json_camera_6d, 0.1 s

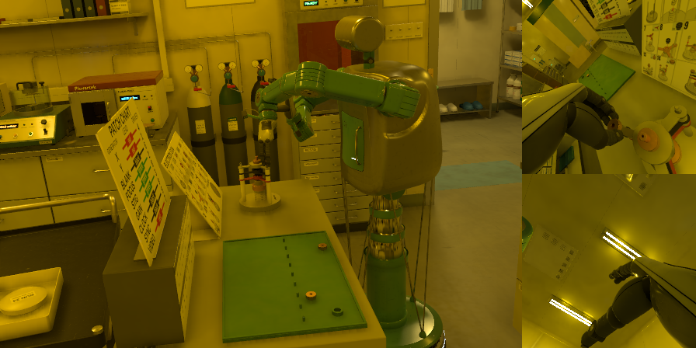R 26 -306 2061, -93 -21 -30, 28 -93 -22, 96, tips 15 -12 123, 21 106 124, 4 106 125. L 19 -46 1810, 8 95 31, 2 -31 95, 17, tips 16 -29 125, 24 -60 126, 6 -61 125. Base. Camera 702, -8 -95 -31
{"right": {"position": [0.026, -0.306, 2.061], "rotation": [0.231, 0.288, -0.930, 0.280, -0.934, -0.220], "gripper": 0.096, "thumb": [0.015, -0.012, 0.123], "index": [0.021, 0.106, 0.124], "middle": [0.004, 0.106, 0.125]}, "left": {"position": [0.019, -0.046, 1.810], "rotation": [-0.997, 0.066, 0.046, 0.023, -0.314, 0.949], "gripper": 0.017, "thumb": [0.016, -0.029, 0.125], "index": [0.024, -0.060, 0.126], "middle": [0.006, -0.061, 0.125]}, "base": [0.000, 0.000, 0.000]}

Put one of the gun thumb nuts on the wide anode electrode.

{"right": {"position": [0.026, -0.307, 2.061], "rotation": [0.231, 0.287, -0.930, 0.280, -0.935, -0.219], "gripper": 0.096, "thumb": [0.015, -0.012, 0.123], "index": [0.021, 0.106, 0.124], "middle": [0.004, 0.106, 0.125]}, "left": {"position": [0.019, -0.046, 1.810], "rotation": [-0.997, 0.066, 0.046, 0.023, -0.315, 0.949], "gripper": 0.002, "thumb": [0.017, -0.039, 0.122], "index": [0.023, -0.054, 0.124], "middle": [0.006, -0.057, 0.123]}, "base": [0.000, 0.000, 0.000]}
